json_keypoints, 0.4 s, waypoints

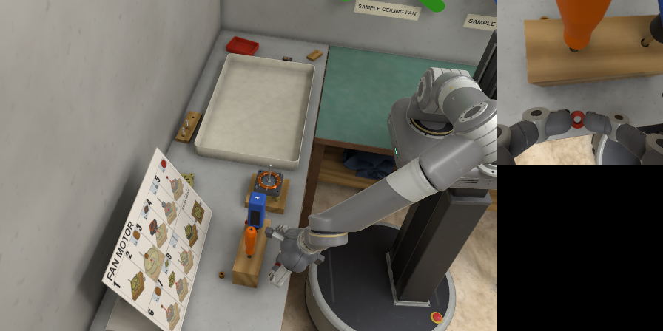R 482 337 61, 36 -19 -91, -32 -94 7, 11, tips 0 -21 158, 30 103 172, 0 14 160, -30 108 170. Camera 572 1062 1255, 0 -67 -74, -100 -4 3
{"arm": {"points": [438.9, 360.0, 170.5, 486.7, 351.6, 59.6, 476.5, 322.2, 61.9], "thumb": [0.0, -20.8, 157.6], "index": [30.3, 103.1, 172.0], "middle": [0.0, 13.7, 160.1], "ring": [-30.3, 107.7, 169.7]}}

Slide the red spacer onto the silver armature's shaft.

{"arm": {"points": [428.1, 283.6, 227.3, 474.6, 269.6, 117.1, 469.4, 250.4, 119.2], "thumb": [0.0, -18.1, 156.5], "index": [30.3, 107.7, 169.1], "middle": [0.0, 9.2, 158.1], "ring": [-30.3, 108.0, 169.4]}}
